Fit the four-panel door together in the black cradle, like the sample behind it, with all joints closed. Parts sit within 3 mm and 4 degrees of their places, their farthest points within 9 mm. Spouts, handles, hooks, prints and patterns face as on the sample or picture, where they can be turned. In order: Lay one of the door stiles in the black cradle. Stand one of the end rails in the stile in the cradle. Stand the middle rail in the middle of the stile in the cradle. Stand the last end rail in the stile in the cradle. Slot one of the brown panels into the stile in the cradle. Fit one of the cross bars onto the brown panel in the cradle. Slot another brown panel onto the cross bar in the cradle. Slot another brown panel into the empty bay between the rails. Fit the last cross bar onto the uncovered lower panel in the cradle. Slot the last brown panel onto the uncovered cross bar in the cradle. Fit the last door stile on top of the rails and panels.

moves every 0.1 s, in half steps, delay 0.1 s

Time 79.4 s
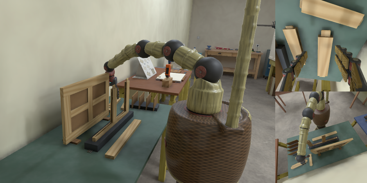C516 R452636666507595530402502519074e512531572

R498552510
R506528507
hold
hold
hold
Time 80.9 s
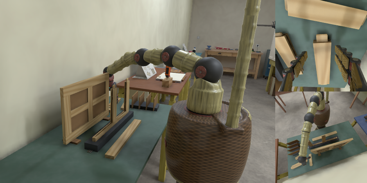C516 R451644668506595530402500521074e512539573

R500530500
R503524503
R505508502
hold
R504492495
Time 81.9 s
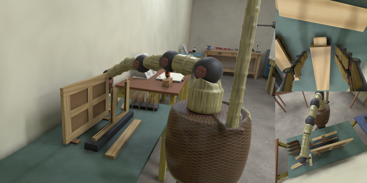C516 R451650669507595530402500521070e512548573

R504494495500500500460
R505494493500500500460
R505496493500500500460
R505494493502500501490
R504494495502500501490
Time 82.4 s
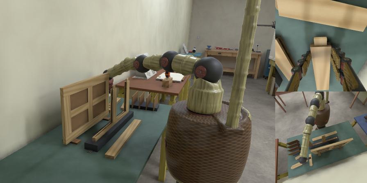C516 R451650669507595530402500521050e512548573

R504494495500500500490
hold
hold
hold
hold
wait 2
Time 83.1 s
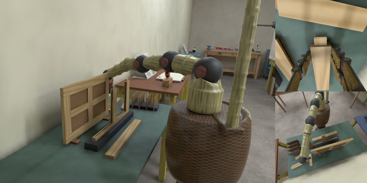C516 R451650669507595530402500521049e512549573

hold
R506492492
hold
hold
hold
R505470493502498501500
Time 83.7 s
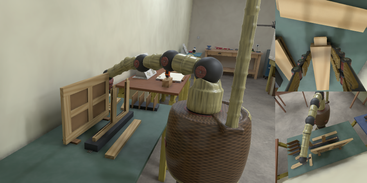C516 R451650668507595529402500521049e512547573

R508444491502492501500
R511416485502480501500
R517408472500468500500
R520400465500456500500
R523392462501450498500
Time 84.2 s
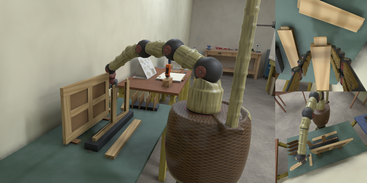C516 R454632664499595531400499499049e516518570

R526388461501446498500
R526388461500444500500
R527390459500440500500
R527392459500438500500
R527394457500438500500
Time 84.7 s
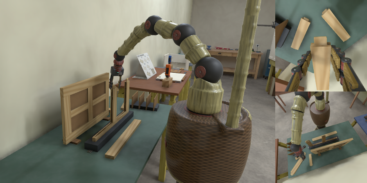C516 R460605654483595527414499449049e528486562

R528394456500440500500
R529398454500438500500
R528402451500438500500
R529406449500438500500
R526408446500438500500
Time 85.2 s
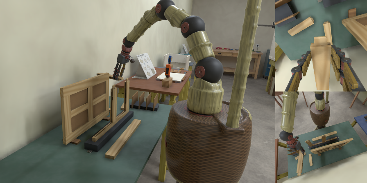C516 R467580642471595515454500411049e540467554

R525412443500438500500
R525416439500438500500
R522420435500438496500
R521424433500438491500
R518432429502440486500
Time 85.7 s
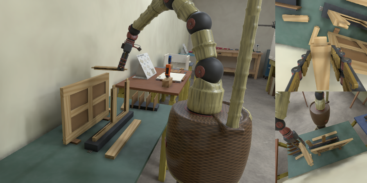C516 R474560626471596499508501400049e547456545

R514438428504442480500
R512446422508444477500
R511450420510444476500
R508458416513444475500
R504464417515444476500
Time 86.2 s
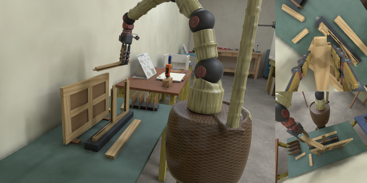C516 R477548607493600498556503417049e548448531

R498474414517444477500
R494482414520444480500
R490490413523446482500
R489496412524446484500
R486502413525446487500
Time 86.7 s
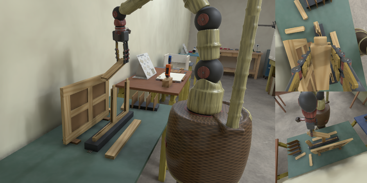C516 R476545585508598520589502455049e550442513

R484508417526446490500
R480512417529448493500
R478516416528448495500
R475522417529448498500
R475526419530446500500
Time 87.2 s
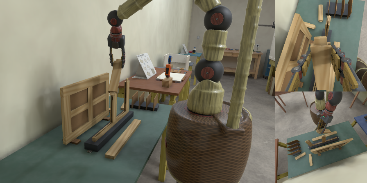C516 R470550564498587548600501501049e557439498

R475530419531446505500
R474530421530448507500
R474534421528448510500
R471540422527448512500
R469544421527446514500e498522486
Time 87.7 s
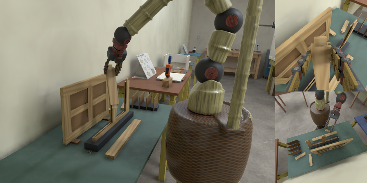C516 R462559544465569564588501547049e565443490

R469546421525446518500
R467552420523446521500
R470556419523446523500
R473556418520448524500
R476558420516448524500
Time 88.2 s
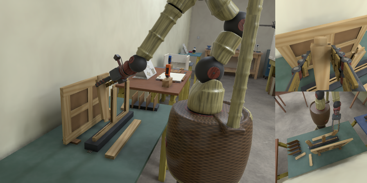C516 R454573522427545551557500582049e565457488

R486554428512454523500e470566500
R496546444507464518500e456546500
R501526468503478512500
R500506491
hold
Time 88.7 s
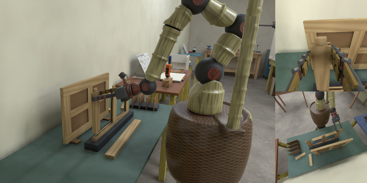C516 R452584508410531531533501595049e559468488

hold
hold
hold
hold
R501496507
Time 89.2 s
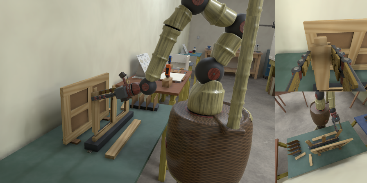C516 R452583509410531531533501594049e559468488

R500498509
R499498508
R500498504502500501500
hold
hold
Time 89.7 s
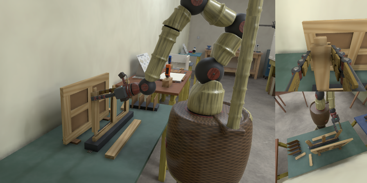C516 R451584510410531532533500594049e558468488

hold
R504498502
R505502502501498503500
R508504501501496503500
R508506501
R505508502
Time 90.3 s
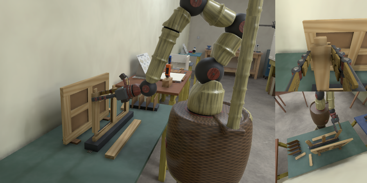C516 R452585510409530530531500595049e557469489

R504510502499500502500
R502508501
R502508501
R504508502
R504510502
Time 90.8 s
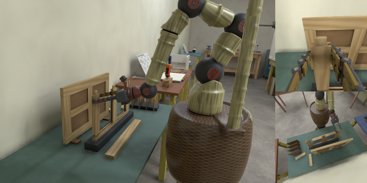C516 R452588510409529530531500595049e555471489

R504514502e479512502
R502514501e478510501
R502516501e478512501
R502516501e479512502
R504516502e479514502
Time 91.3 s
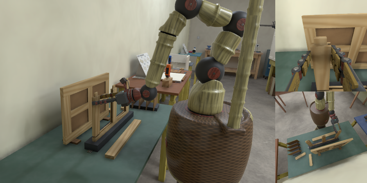C516 R452590510409529530531500595049e551473489

R504516502e479512502
R504516502e479514502
R502514501e481512503
R501496503e504502502
Re507502499
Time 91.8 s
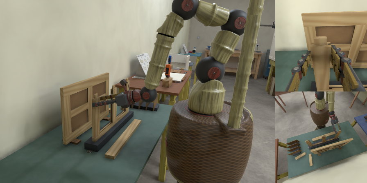C516 R452592510409529530531500595049e549474489

hold
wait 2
R504496502
R504498502500500500519
hold
hold
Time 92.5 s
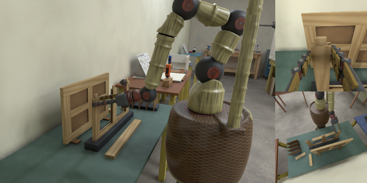C516 R452592510409529530531500595049e550474489

hold
hold
hold
hold
hold
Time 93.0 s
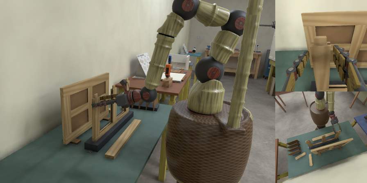C516 R452592510409529530531500595068e550474489

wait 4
R502496501
R503496499
hold
hold
hold
R521490496
R543484491
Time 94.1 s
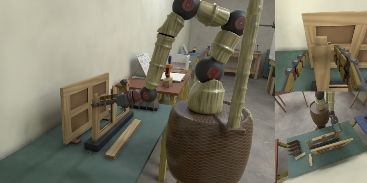C516 R452592510409529530531500595068e551473488

R558478497499504497500
R562480514496510494460
R563482545493522486460
R567486576491532481460
R567488597486540476500
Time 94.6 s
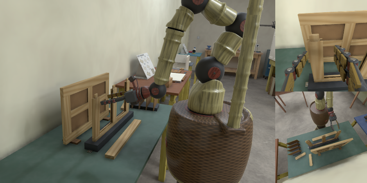C516 R467588514415536538541500591068e562463488

R565492605485544474500
R560496607482548472500
R555500607478550475462
R550504609476550476500
R547506611473550477500
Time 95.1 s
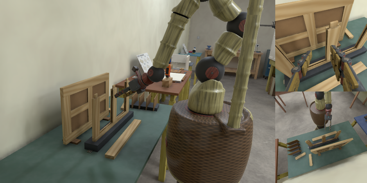C516 R482587541444560557572501569041e565451493

R544508609472550479500
R540510607470550483500
R537514606472550485500
R535514603470548489500e442492573
R534516600471546492500
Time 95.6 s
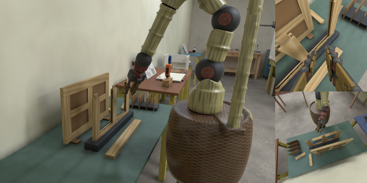C516 R492591568480582554594501533024e552444507

R533512600472544494500e461508579
R533518598473542497500
R532516601472542499500
R533518604474540499500
R529520607475538502500
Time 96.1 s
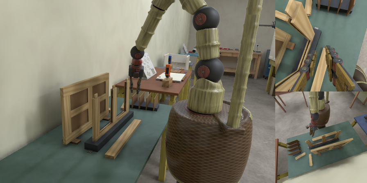C516 R500596594501594534600501495024e544447530

R532522606481532503500
R530520605488522503500
R530520605
R528520606500504500500
R528520606
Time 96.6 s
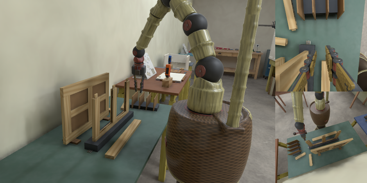C516 R508602622505598519597500475024e544459551

R525520607
R524520609
R523520611
R522520610
R520518609
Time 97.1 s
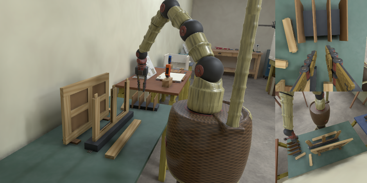C516 R513608651505598519597500475024e546474569

R518516608
R514514607
R510518587
R505532553
R503536519
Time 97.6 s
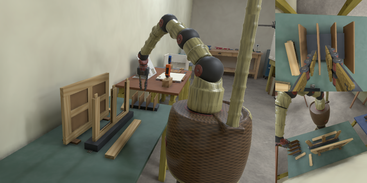C516 R517614677505598519597500474024e547492582

R502520501
hold
hold
R501496498502500501500
hold
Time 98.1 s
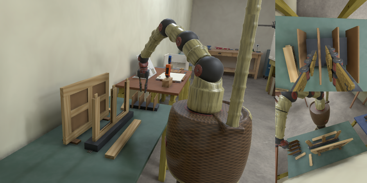C516 R517618678505598520597500475024e547493582

hold
hold
hold
R501494494
hold
hold
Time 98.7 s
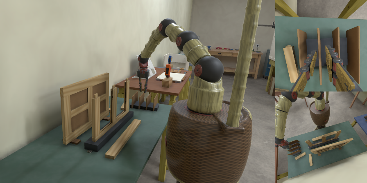C516 R517619678505598520597500475024e546493582

R502496496
hold
hold
R499508497
R495528498
R495540498501500498500
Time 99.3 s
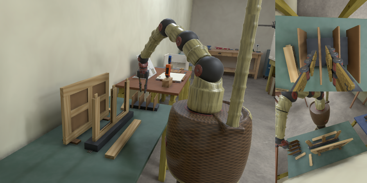C516 R516621678505598520597500475024e546495583

R496536500
R499526502
R504522502
R504512500
hold
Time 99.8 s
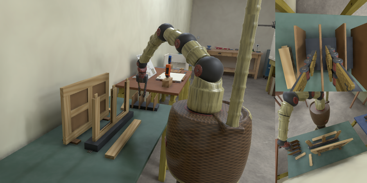C516 R515629679506598521597500475024e545501585

R502498496
R502496496500500500476
hold
R503496499
hold
hold
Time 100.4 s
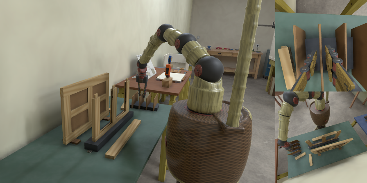C516 R515629679506598521597499475018e544501585

hold
hold
hold
hold
hold
